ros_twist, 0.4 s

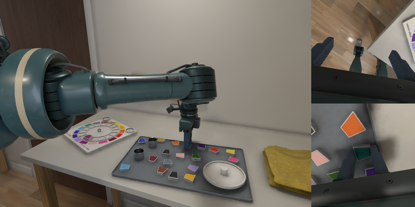R 386 -574 24, 0 -1 -100, 92 -40 0, 30. L 499 161 222, 0 0 -100, 0 -100 0, 110. Base. Camera -356 -425 450, 95 -2 -32, -3 -100 -2

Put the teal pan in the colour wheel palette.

right_twist: {linear: {x: 0.016, y: 0.034, z: 0.097}, angular: {x: 0.00, y: 0.00, z: -0.15}}
right_gripper: {position: 0.028}
left_twist: {linear: {x: 0.000, y: 0.000, z: 0.000}, angular: {x: 0.00, y: 0.00, z: 0.00}}
left_gripper: {position: 0.110}
cmd_vel: {linear: {x: 0.000, y: 0.000}, angular: {z: 0.000}}
